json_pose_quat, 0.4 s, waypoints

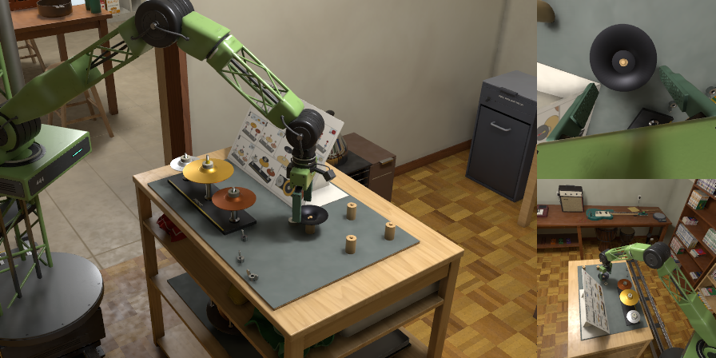R 1016 4 846, 0 0 -100, 1 -100 0, 104. Base. Camera 1407 -1446 1805, -28 82 -50, 95 32 0
{"arm": {"position": [1.016, 0.004, 0.846], "rotation": [0.002, 1.000, 0.006, -0.001], "gripper": 0.104}, "base": [0.000, 0.000, 0.000]}

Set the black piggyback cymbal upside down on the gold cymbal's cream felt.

{"arm": {"position": [1.030, 0.004, 0.830], "rotation": [0.002, 1.000, 0.006, 0.000]}}
